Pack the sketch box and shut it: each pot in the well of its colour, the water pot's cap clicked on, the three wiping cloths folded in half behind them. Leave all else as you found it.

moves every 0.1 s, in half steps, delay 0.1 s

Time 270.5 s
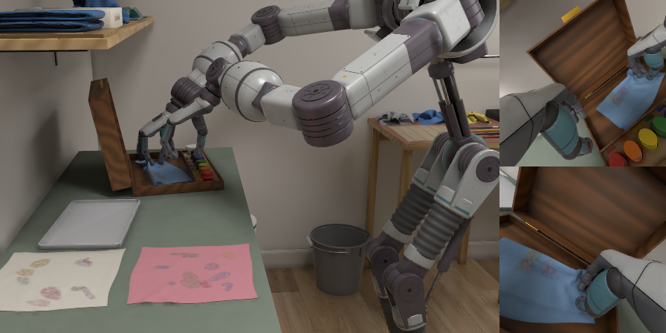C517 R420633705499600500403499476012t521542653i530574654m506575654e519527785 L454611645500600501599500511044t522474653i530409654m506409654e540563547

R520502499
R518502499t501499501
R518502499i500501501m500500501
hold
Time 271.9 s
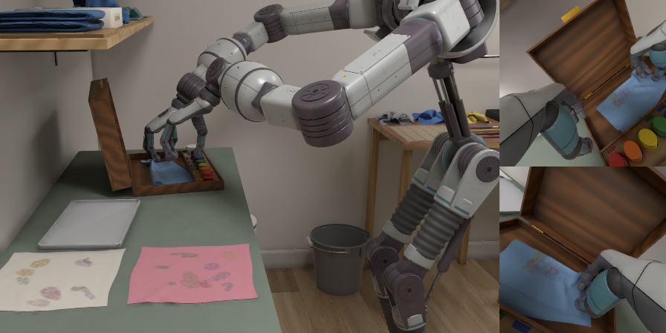C517 R425627705500600500403500476014t522541654i530575655m506575655e522524789 L454610645500600501599500511044t522474653i530409654m506409654e540563547

R508460487t500497500i500503500m500503500e498476502
R511464484500504500500t500500499i500500499m500500499e498478502
R513468482502504500500t500497500i500503500m500503500
R513468482500504500500t500499500i500501500m500501500
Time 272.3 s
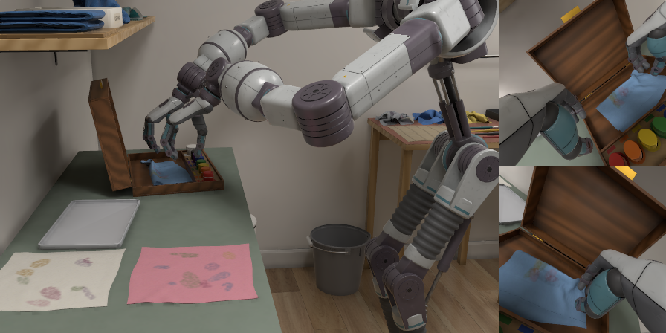C517 R427619702500600500402500478017t522540653i530576655m506577654e522520790 L454611645500600501599500511044t522474653i530409654m506409654e540563547

R515468480500504500500t500496500i500504500m500504500
R515470480500504500500t500499500i500501500m500501500
R514470478500504500500t500496500i500504500m500504500
R511470482t500499500i500501500m500501500
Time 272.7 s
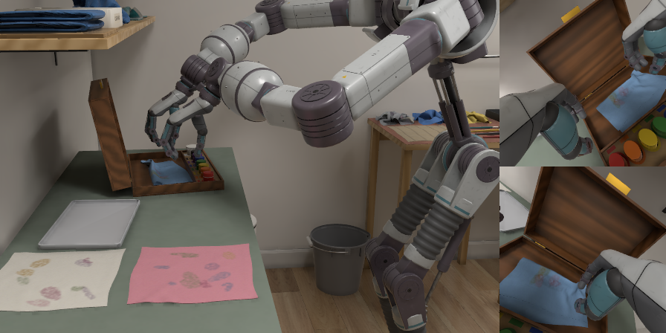C517 R430613698500600500402500481022t521537653i530579655m506580654e522518790 L454610645500600501599500511044t522474653i530409654m506409654e540563547

R510478486500502498500t500495500i500504500m500504500
R508486491500502498500t500493500i500506500m500506500
R505494495t500493500i500507500m500507500
hold
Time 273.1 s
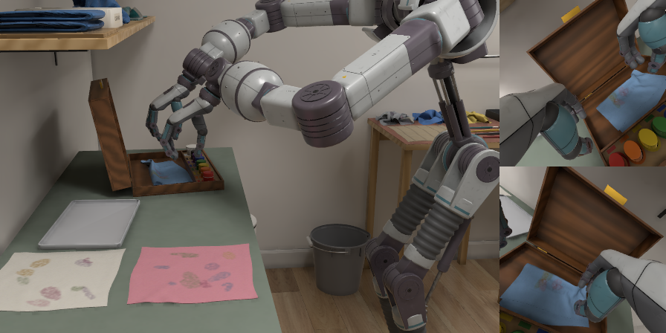C517 R432609695501600500402501483034t521531653i530585655m506585654e521516790 L454611645500600501599500511044t522474653i530409654m506409654e540563547

hold
hold
R505500493e497494495 L503500492
R511502482e493496491 L509502483
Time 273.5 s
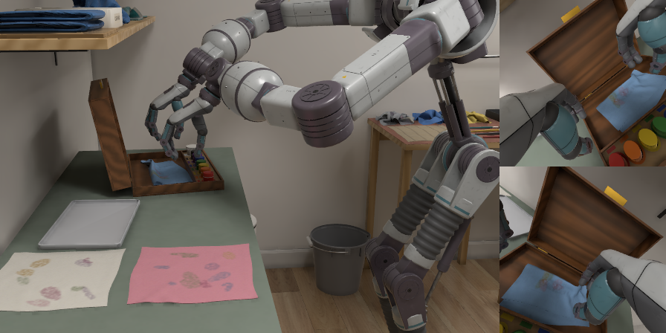C517 R432609695501600500402501483040t521528653i530588655m505588654e521516790 L454611644500600501599500511044t522474653i530409654m506409654e540563547

R522502463e490500486 L516504466
R533504447e485508479 L525506447500502500500
R544504428500502500500e479510470 L532506428
R555506412e472514459 L540506417500502500500
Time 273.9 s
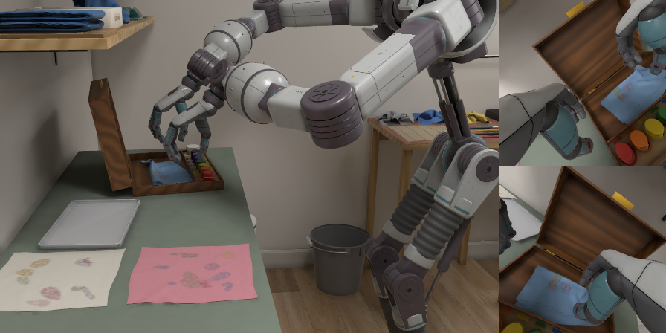C517 R438609685501600500401501483040t521528653i530588655m505588654e519517786 L458611635500600500600500510044t522474653i530409654m506409654e547562538

R560506405502502500500e469514452 L543506410500502500500
R561504403t500499500e466512446 L544506406500504500500
R561504403e465512442 L544508406
R563508403500502500500e466518438 L546508406500502498500t500499500
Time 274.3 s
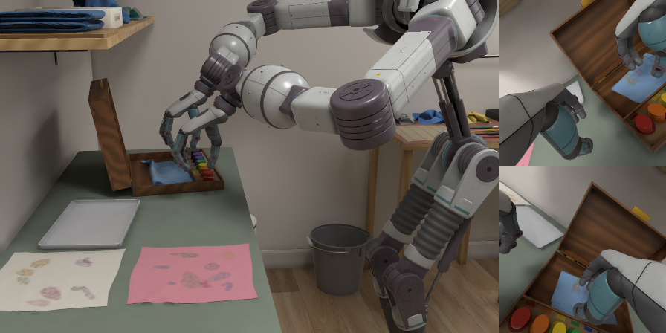C517 R451610665501600500401501484040t521528653i530588655m505588654e512520775 L467613616499600500600501508044t522474653i530409654m506409654e561558523

R561506403e465516429 L544506408500502498500i500501500m500501500
R563506403e466516425 L544506406
R561506403e469518420 L546508406500502498500
R561506401500502500500e469522416 L546508406500504500500
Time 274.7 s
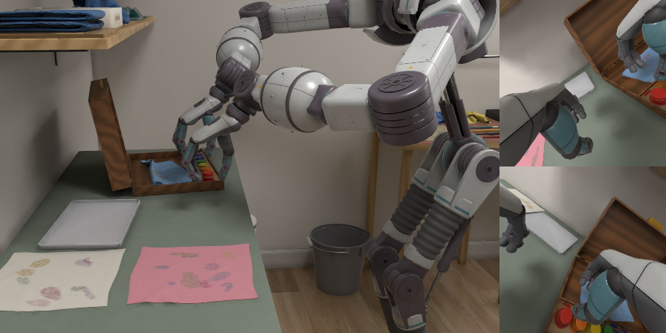C517 R463612646500600500401500485041t521527653i530588655m505588654e505523760 L477614597500600500600500506043t522473653i530410654m506410654e578551509

R561504401e472520410 L544506408t500501500
R565510403e475524407 L546510406t499500500
R561504403e479520405 L544504406500502500500
R561506403500502500500i500501500m500501500e482522402 L546508408500504498500
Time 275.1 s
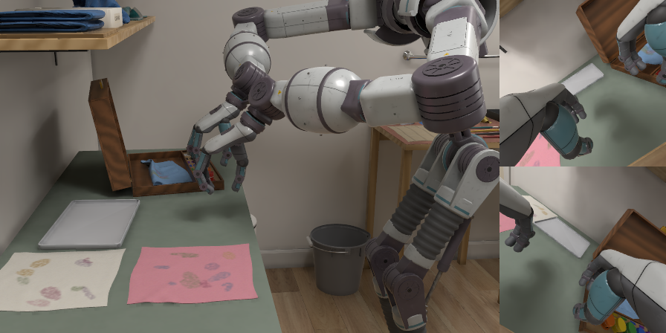C517 R476613625500600500401500486041t521527653i530588655m505588654e500528742 L486616578500600500600500504043t521474653i530410654m506410654e595542500

R560506405e486522400 L543506410
R558506408e492522401 L541508411500502500500
R548504421e496518414 L535506423500502500500
R539504437e500514429 L530504440
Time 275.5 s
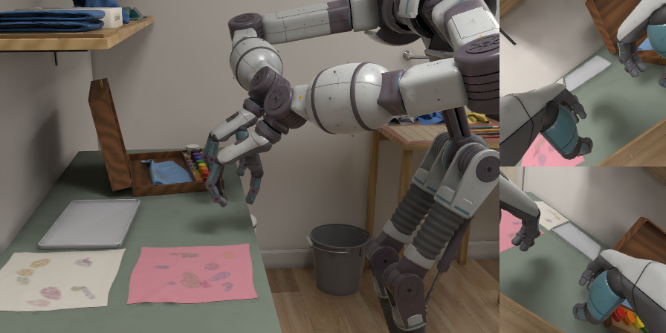C517 R488614607500600500401500487041t521527653i530589655m505589655e498532722 L494617561500600500600500502043t521473653i530410654m506410654e610532494

R527504458500502500500 L521504461
R516502474 L512502476
R508502489 L506502489
hold
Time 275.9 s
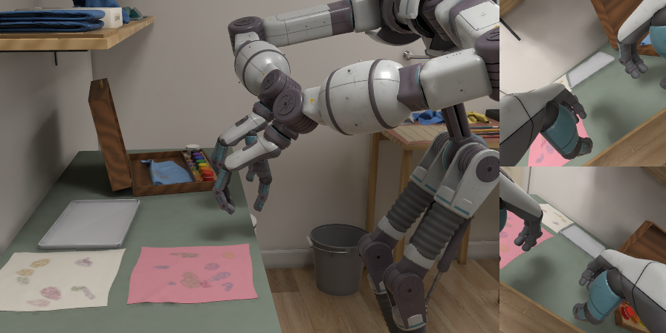C517 R492614600500600500401500488042t521527653i530589655m505589655e498534715 L497618555500600500600500502043t521473653i530410654m506410654e615528493

hold
hold
B501501500
B502505500
B505510500
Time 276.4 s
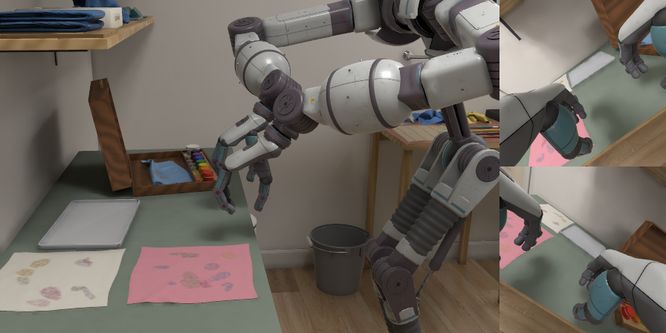C517 R492614600500600500401500488042t521527653i530589655m505589655e498534715 L497617554500600500600500502043t521473653i530410654m506410654e615528492

B508515500
B511520500
R497502495 B513525500
L498502498 B515529500
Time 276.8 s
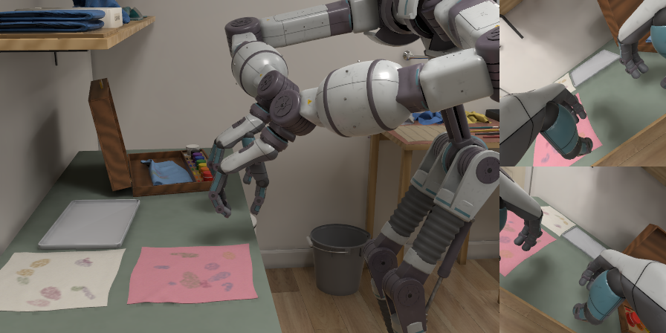C517 R489614592500600500401500488042t521527653i530589655m505589655e495534707 L494617546500600500600500502043t521473653i530410654m506410654e612528484

B517532500
B519535500
B520537500
B521539500
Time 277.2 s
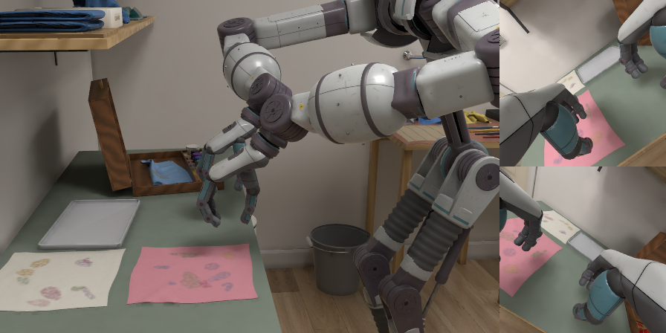C517 R483614577500600500401500488042t521527653i530589655m505589655e489534692 L488617531500600500600500502043t521473653i530410654m506410654e606528469

B521539500
B521539500
B520538500
B520537500
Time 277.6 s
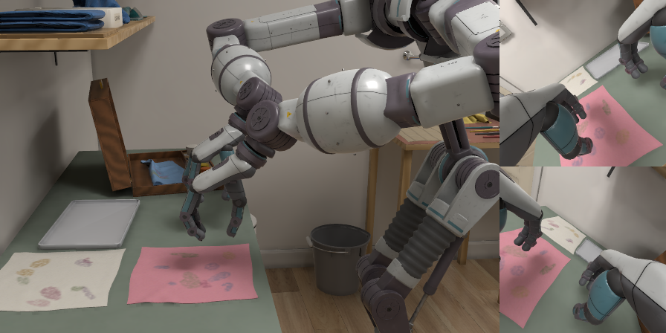C517 R476614560500600500401500488042t521527653i530589655m505589655e482534675 L481618514500600500600500502043t521473653i530410654m506410654e599528453

B518535500
B517532500
B515528500
B513524500
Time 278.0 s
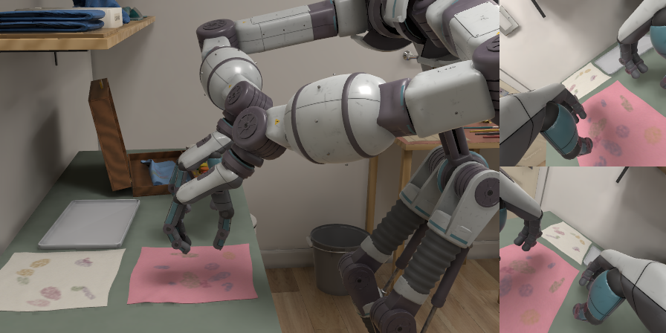C517 R470614546500600500401500488042t521527653i530589655m505589655e477534661 L475618500500600500600500502043t521473653i530410654m506410654e594528439

B510520500
B508515500
B505510501
hold
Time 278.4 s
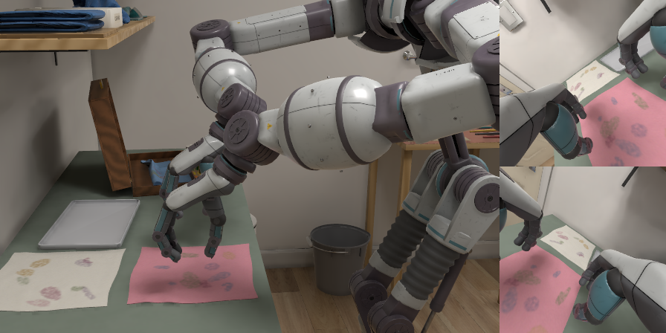C517 R467614539500600500401500488042t521527653i530589655m505589655e474534654 L473618493500600500600500502043t521473653i530410654m506410654e591528432

hold
hold
hold
hold
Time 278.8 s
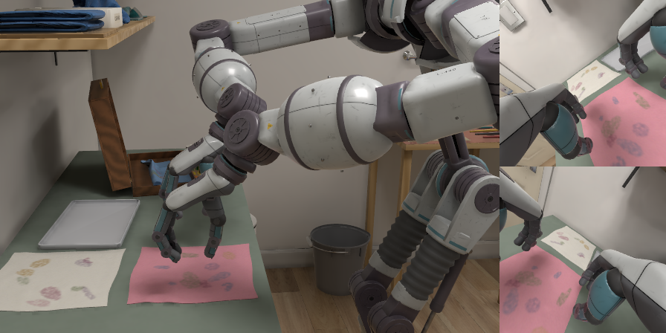C517 R468614539500600500401500488042t521527653i530589655m505589655e474534654 L473617493500600500600500502043t521473653i530410654m506410654e591528432

hold
hold
hold
hold
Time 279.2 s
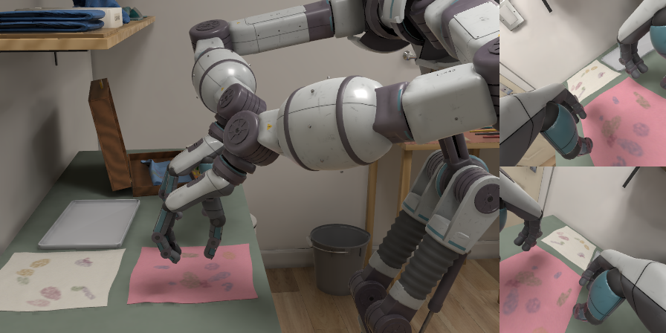C517 R467614539500600500401500488042t521527653i530589655m505589655e474534654 L473618493500600500600500502043t521473653i530410654m506410654e591528431

R500504500 L500502500
R500510498 L500508500
R503518496 L500516498
R503526496 L498520498
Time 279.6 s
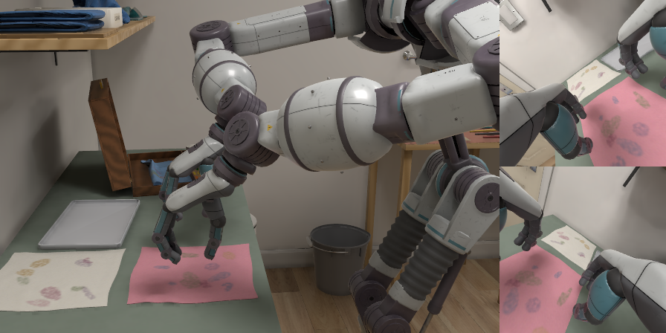C517 R468616539500600500401500488042t521527653i530589655m505589655e474535653 L473619493500600500600500502043t521473653i530410654m506410654e591529432

R503536496 L499528496
R503544496e506522491 L499534496
R503544494e506520489 L499536496
R503542494e506520491 L498534498
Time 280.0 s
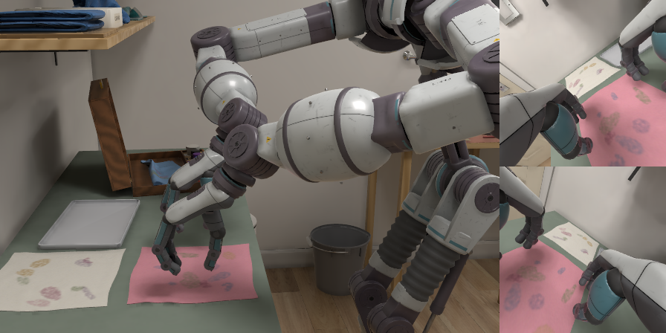C517 R468624538500600500401500488042t521527653i530589655m505589655e475539652 L473625492500600500600500502043t521473653i530410654m506410654e590531432

R503536496 L500530498
R500530500 L500528500
R500522500 L500522500
R502524500 L500524500
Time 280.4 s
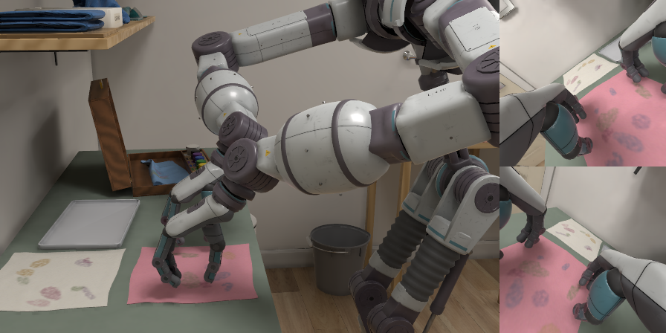C517 R468630537500600500401500488042t521527653i530589655m505589655e476543651 L473631492500600500600500502043t521473653i530410654m506410654e589534433

R500520500 L500520500
R500516500 L500516500
R500510500 L500510500
R500508500 L500506500
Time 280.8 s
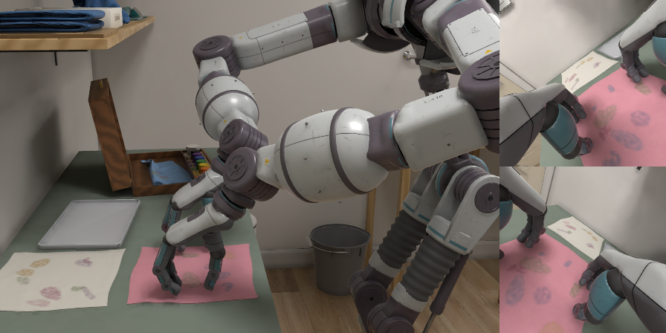C517 R468634537500600500401500488042t521527653i530589655m505589655e477546650 L473634492500600500600500503043t521473653i530410654m506410654e588535433

hold
L500502500
hold
hold
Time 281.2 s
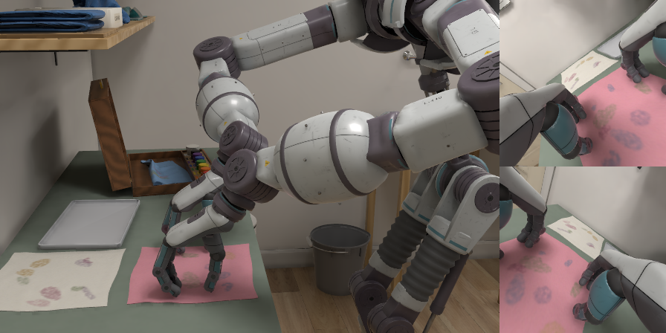C517 R468634537500600500401500488042t521527653i530589655m505589655e477546650 L473635492500600500600500502043t521473653i530410654m506410654e588536433

hold
R500502500 L500502500
R500506500 L500506500
R500508500 L500508500
R500508500 L500508500
R502508500 L500508500
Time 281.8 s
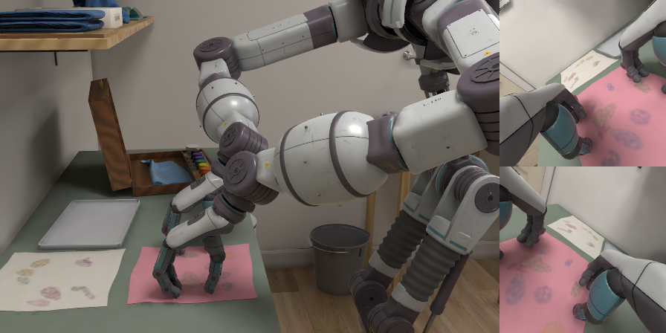C517 R468635537500600500401500488041t521527653i530589655m505589654e477546650 L473636492500600500600500502043t521473653i530410654m506410654e588536433

R502508500500500500500 L500510500
Lt501500500
R500508500t501499500m501500500 L500508500
hold
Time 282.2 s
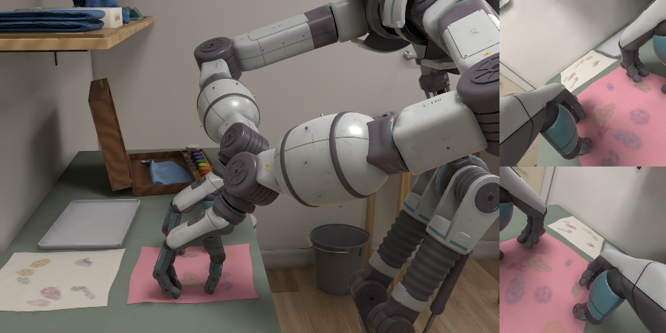C517 R468635537499600500401499488042t521527653i530589655m506589654e477547650 L473636492500600500600500503043t521473653i530410654m506410654e588536433

hold
Lt501500501
Li500501500m500501500
Lt502500501
Rt501498501m500500501
hold
Ri499500500m499500501
L500508498500500500500
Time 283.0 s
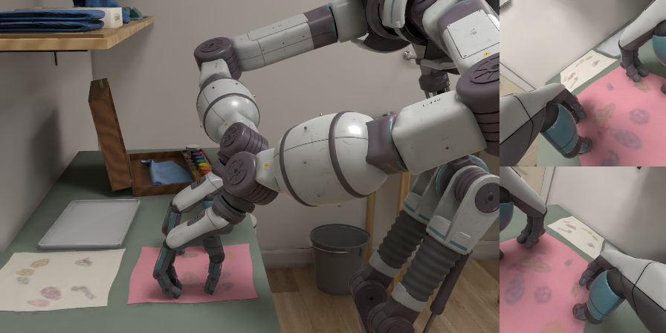C517 R468635537500600500401500488041t521527654i530589655m506589655e477547650 L473636492500600500600500502042t521473654i530411654m506411654e588536433

Rt501498500 L500506498m500499500
L500506500500500498500t503501500i499500501
Ri501500500 L500508500
hold
Rm500501500 Lt499500500i500499500
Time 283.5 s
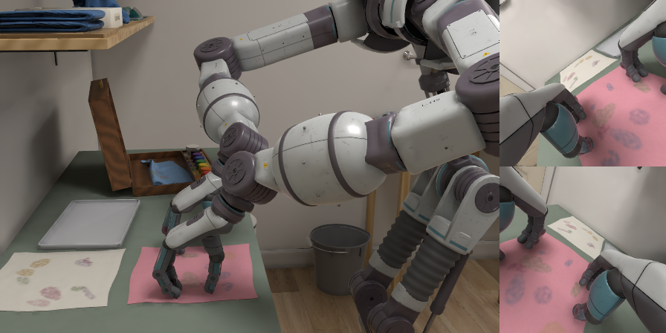C517 R468635537499600500401499488042t521527653i530589654m506589655e477547650 L472636492501600500600499502042t523474654i529412655m506410654e587536434

Lt498500500
hold
Rm500501501 Li501499500
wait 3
Lt499500499m500501500
Rm500502500 Li501499500
Lt498499499
Lt499500500
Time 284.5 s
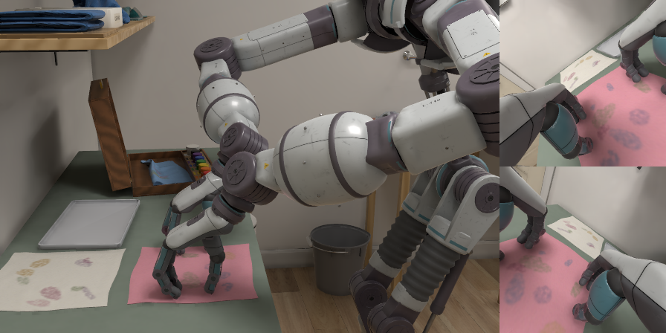C517 R468635537500600500401500488042t521527653i530589654m506589654e477547650 L473636492501600500600499502042t521473653i530411654m506411654e587536433

Ri499500500m500502501 Lt500500501i500498501m500500501
Rt501500500m500501500 Lt501498500i500502500m500502500
R500510500t501508499i500495500m500498500 L500510498t501495500
Rt501515497i500490498m500495499 L500510498t501485497i500509498m500505498
Rt502521495i500486497m500493498 Lt502479495i500514497m500508498
R502508500t502520494i500485496m500492498 Lt502478494i500516496m500509498
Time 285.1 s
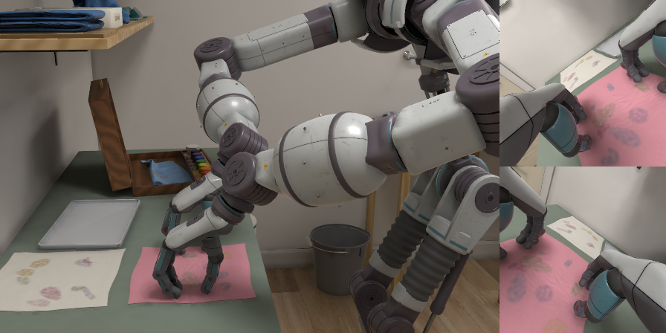C517 R468635537499600500401499488023t522540651i529581653m506585653e477547650 L472636492501600500600499502023t522460651i530418653m506416653e587537434

Rt501512497i500491498 Lt501487497i500511498
Rt500508499i500494499m500495500 Lt500499500i500503500m500503500
R500500500500500500500t500502500 L500500500500500500500t498517506i500489504m500495503
Rt500502500i500497500m500496500 Lt499511504i500493502m500498502
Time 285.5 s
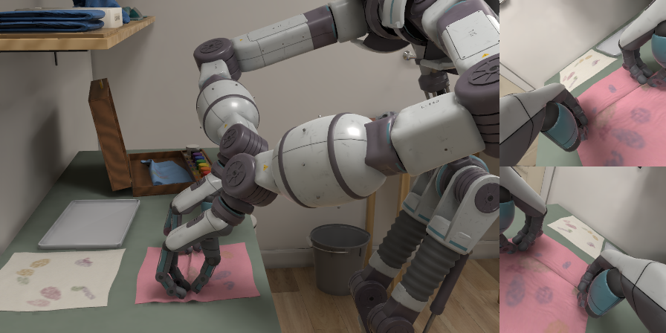C517 R468636537499600500401499488002t523553648i529572651m506578652e477547650 L473637492501600500600499502009t523453650i530426652m506421652e587537434

Rt500503500i500496500m500496500 Lt500502501i500498501m500500501
Rt500504500i500495500m500496500 Lt501492498i500505499m500503499
Rt500505499i500495499m500496500
Rt500506499i500494499m500496500 Lt499509502i500496501m500499501
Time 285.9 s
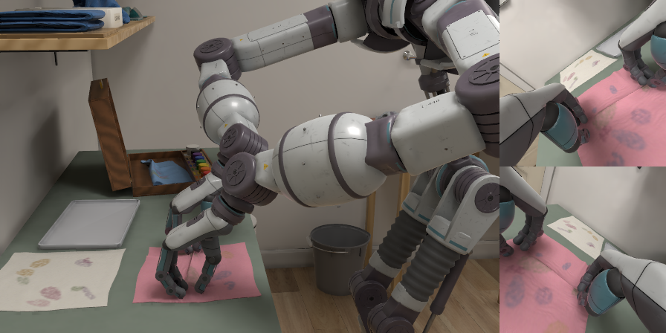C517 R468636537499600500401499488000t523553649i530571652m506574652e477547650 L472636492501600500600499502009t523453650i530426653m506421653e587537434

Rt500504499m500498500 Lt499509503i500493502m500497502
Rt500501500i500496499 Lt499507503i500497502m500501502
R500502500t499495502i500501500m500502501 L500502498t500499500i500499500m500499500
R500500500t498486503i500507501m500507502 L500500498t501489497i500506499m500503499
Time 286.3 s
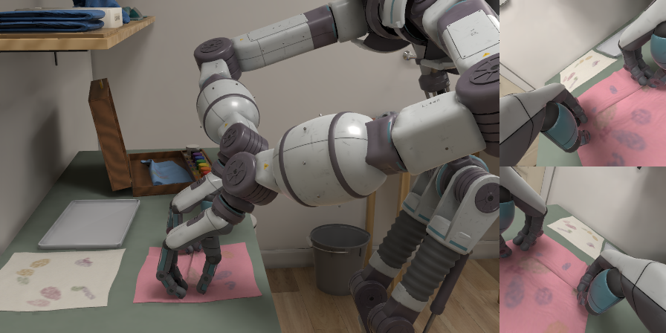C517 R468635537499600500401499488000t523553650i530570653m506572652e477547650 L472636492501600500600499502016t522459653i530423654m506421654e587536434

R500496500t498487504i500506502m500504502 L500498498500500498500t501487496i500508498m500505498
R502494500t499488503i500508502m500505502 L502494500t500492498i500505499m500503499
R504494501t500496501i500503501m500501501 L504494501t499504502i500498501m500500501
Rt500495500i500504500m500504500 L508498501t499516504i500490502m500494502
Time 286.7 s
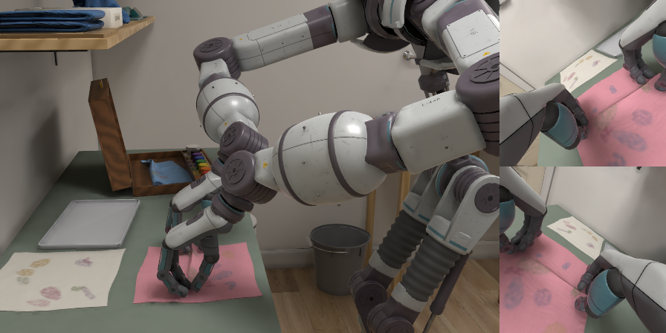C517 R468634537499600500401499488020t521538654i530579655m506578655e477547650 L473635492501600500600499502002t522449650i530428653m506424653e588536433

R504498499t500501500i500499500m500499500 L508498501t499513503i500493502m500498502
R506498499t500498500i500502500m500502500 L508498501t499511501i500494501m500496500
R508498499t500499500i500499500m500501500 L506498501t500502500i500500501m500501500
Rt500496500i500504500m500504500 L506500501t500504500i500497500m500497500
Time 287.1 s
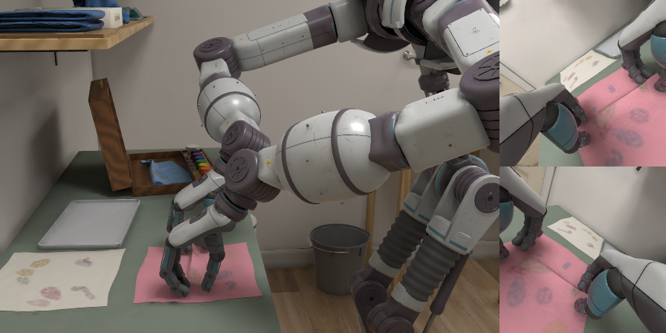C517 R469634537499600500401499488023t521537653i530580655m506579655e477546650 L474635492501600501600499502023t521463653i530420655m506420654e589535433

R504500501t501500500i500499500m500500499 L506498501t500501500i500500499m500499500
Rt500497500i500503500m500503500 L504498499t500504500i500496500m500496500
R502500500t500495500i500505500m500505500 L502500498t500507500i500494500m500494500
R502500500t500491500i500509500m500509500 Lt500510500i500490500m500491500
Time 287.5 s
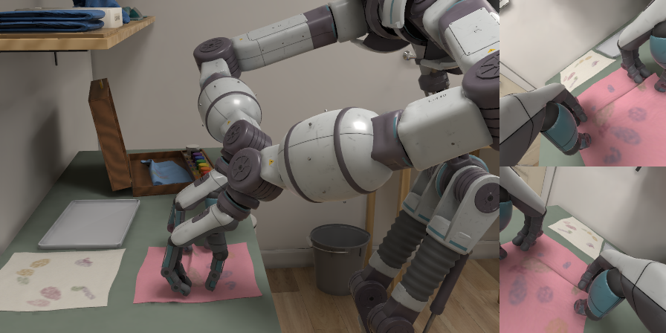C517 R470634537499600500401499488029t521533653i530583655m506583654e477547650 L475635492501600501600499502030t521467653i530417655m506416654e589535433

Rt500491500i500509500m500508500 Lt500508500i500492500m500492500
L500500500
hold
Rm500501500
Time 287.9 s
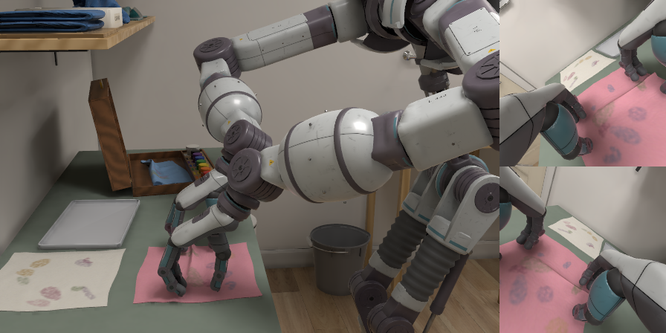C517 R470634537499600500401499488047t521524653i530591655m506591654e477547650 L475635492501600501600499502046t521475653i530409655m506409654e589535433

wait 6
R500502500 L502502500
R500508500 L502508500
R500514500 L502512500
R500514500 L502512500
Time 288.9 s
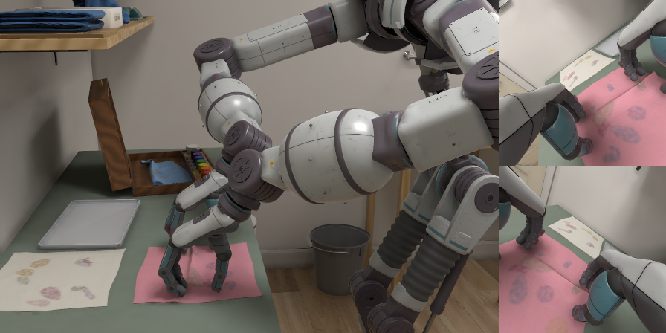C517 R470635537500600500401500488047t521524653i530592655m506591654e478548650 L476636493501600501600499502046t521475653i530409655m506409654e589535433

R500510500 L500510500
R500510500
hold
Rt501500500
R500508500
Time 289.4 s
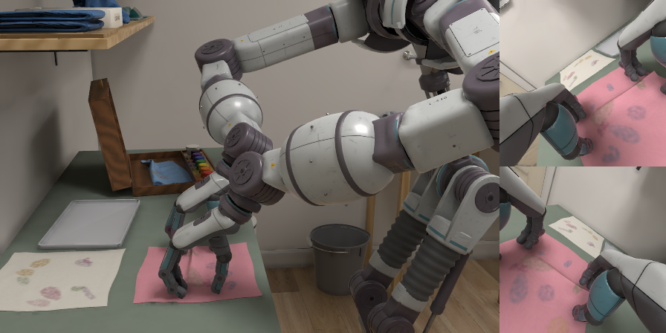C517 R470635537499600500401499488047t521524653i530592655m506591654e478548650 L476636493500600501600500502045t521475653i530410654m506409654e589535433

L502510498498500498500
R498506500t501503500i500497500m500498500 Lt500498500i500501500m500502500
Rt501506500 L502508498t501495500i500502500m500501500
Rt501514497i500491498m500496499 Lt501489498i500506499m500503499
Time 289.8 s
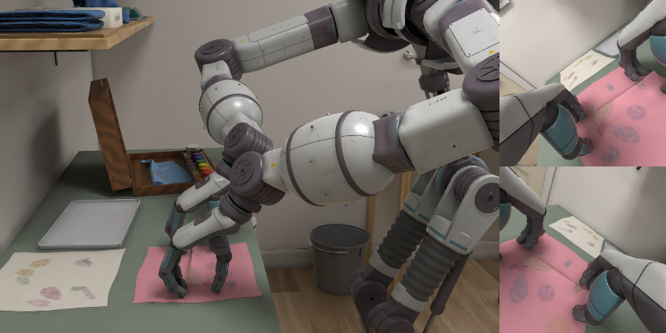C517 R470635537499600500401499488045t521526653i530591655m506590654e478548650 L476636493500600500600500502043t521473653i530409654m506410654e590535433

R500508500t502520495i500486497m500494498 Lt501484497i500510498m500504499
Rt502521495i500486497m500493498 Lt501482496i500513498m500506499
Rt501512497 Lt501485496i500512498m500506499
Rt500504500m500496501 L502506500t499512503i500496502m500500501
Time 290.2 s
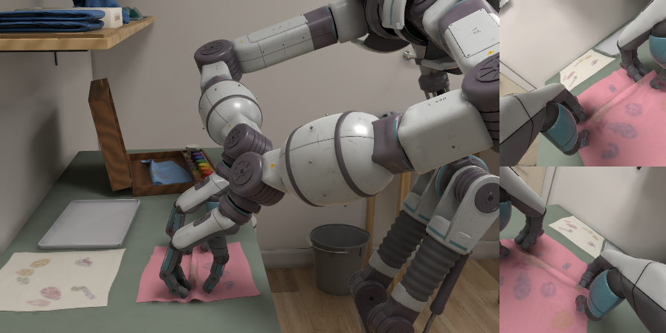C517 R470636537499600500401499488012t523547648i530577652m506583652e478548650 L476636492501600500600499502015t523454649i530421652m506415653e589536433

R500500500500500500500t499497502i500499501 L500500500500500500500i500491503m500498502
Rt499498502i500499501m500498501 Li500488503m500496502
Rt499500501i500498501m500497500 Li500491502
Rt500503500i500496500m500496500 Li500493501m500499500
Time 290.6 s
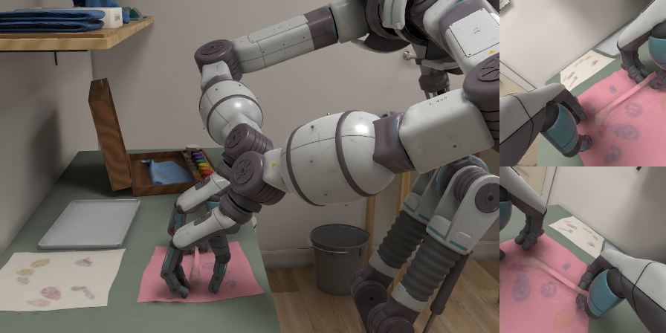C517 R470635537499600500401499488012t522546650i530575653m506580653e478548650 L476636493500600500600500502036t521470653i530414655m506413655e590535433

Rt500504499m500496500
Rt500502500m500497500
Rm500498500
Rt499497502i500501501 Li500497500
Rt499496502i500502501m500500501 Li500498500
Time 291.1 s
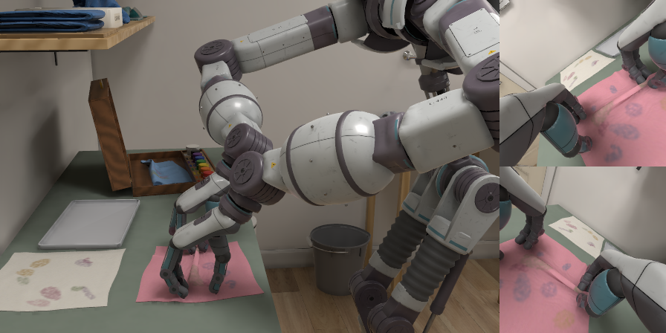C517 R470635537499600500401499488009t522545652i530573653m506576653e478548650 L476636493500600500600500502039t521471653i530411655m506413655e590535433

Rt499495502
R500504500i500502501m500500501 L500506498
R500506500 Li500499500
Rt500497501 L500508498
R500508500t500501500i500499500m500499500 Lt500497500i500502500m500503500
Rt501509497i500494498m500496499 Lt500495500i500505500m500505500
Rt502517494i500488496m500493498 Lm500505500
R498506500t502520492i500487495m500492497 Lt500495500i500506500m500505500
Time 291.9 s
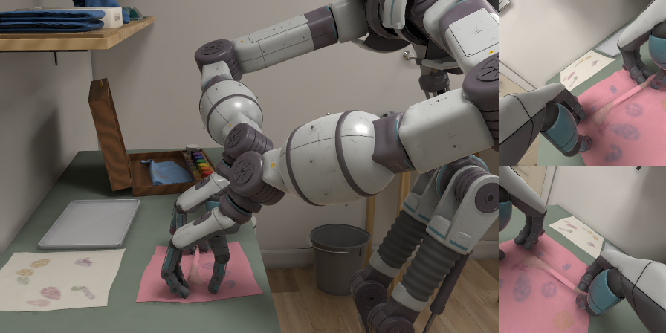C517 R470636537499600500401499488000t522551650i530570653m506572653e478548650 L475636493500600500600500502032t521468653i530413655m506417655e590535433

Lt500495500i500506500m500505500
R500506500i499489496 Lt500495500i500506500m500505500
Rt502515494 L502508498t500495500i500502500m500505500
Lt500495500m500505500
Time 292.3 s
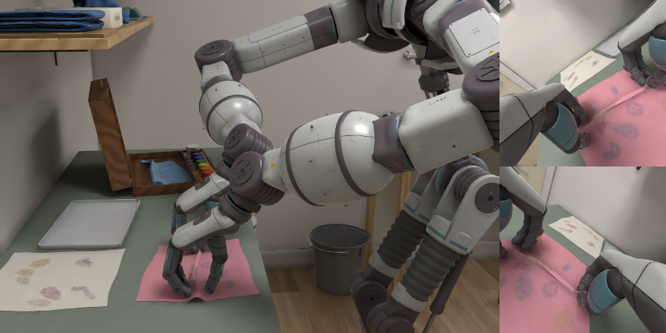C517 R470636537499600499401499488000t522552650i529570653m506568651e478548650 L475636493500600500600500502023t521463654i530417655m506423655e590535433

Rt502516494i500488496m500498500 Lt500495500i500500499m500505500
Lt500495500m500505500
Rm501497500 Lt500494500m500506500
Rt502517493i500487495 Lt500494500m500506500
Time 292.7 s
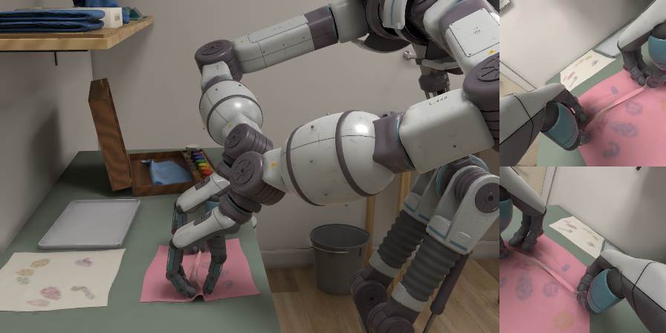C517 R470636537499600499401499488000t522552650i530570653m506568652e478548650 L476636493500600500600500502015t521458654i530417654m506429655e590535433

Lt500493499m500506499
Rm500497499 Lt500492499m500506499
L498506500t500491499m500505500
Lm500504500
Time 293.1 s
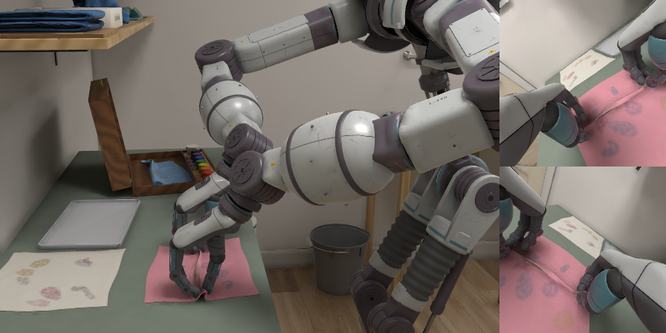C517 R470636537499600499401499488000t523552650i530569653m506567652e478548650 L476636493501600500600499502007t521454654i530417654m506436654e590535433

Lt500492499m500503500
L498508498m500501499
Lt502485495i500507499m500504498
Lt503475491i500513497m501508496
